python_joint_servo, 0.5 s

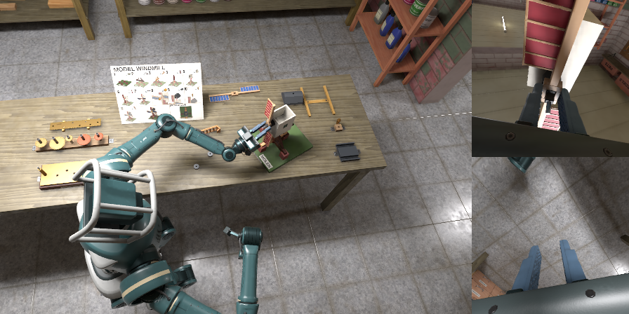R joints 92 57 -81 116 -85 99 -81, 404 -236 168, -1 0 -100, 65 76 -1, 28. L joints 80 29 -101 74 142 64 -57, 730 189 245, 93 10 34, -11 99 0, 23. Torso joints 345. Base. Camera 159 -419 1472, 27 38 -88, 88 -46 7
right.servo_j([1.599, 0.997, -1.417, 2.016, -1.476, 1.730, -1.410])
right.gripper.move(0.028)
left.servo_j([1.398, 0.503, -1.771, 1.292, 2.484, 1.124, -1.001])
left.gripper.move(0.023)
torso.move(0.345)
base.move(0.000, 0.000, 0.000)

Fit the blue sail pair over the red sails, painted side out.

left.servo_j([1.410, 0.507, -1.800, 1.314, 2.496, 1.147, -0.994])
left.gripper.move(0.040)
